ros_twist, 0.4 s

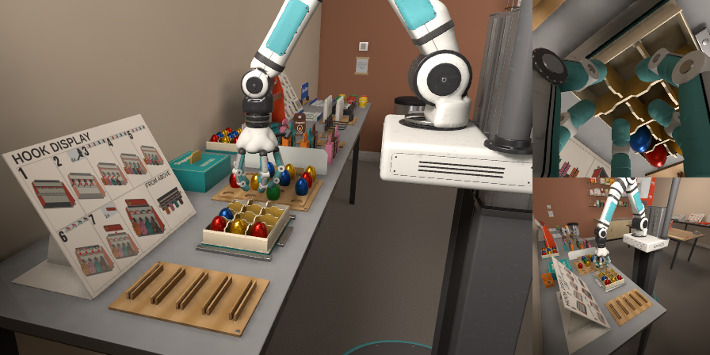R 467 39 104, 0 0 -100, 2 100 0, 51, tips 0 -33 147, 32 -11 147, 20 27 147, -20 27 147, -32 -10 146. Base. Camera 170 1031 467, 25 -91 -32, -96 -27 1

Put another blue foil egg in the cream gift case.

twist: {linear: {x: -0.098, y: -0.231, z: -0.001}, angular: {x: 0.00, y: 0.00, z: 0.00}}
gripper: {position: 0.051}
thumb: {thumb_x: 0.000, thumb_y: 0.000, thumb_z: 0.000}
index: {index_x: 0.000, index_y: 0.000, index_z: 0.000}
middle: {middle_x: 0.000, middle_y: 0.000, middle_z: 0.000}
ring: {ring_x: 0.000, ring_y: 0.000, ring_z: 0.000}
little: {little_x: 0.000, little_y: 0.000, little_z: 0.000}
cmd_vel: {linear: {x: 0.000, y: 0.000}, angular: {z: 0.000}}
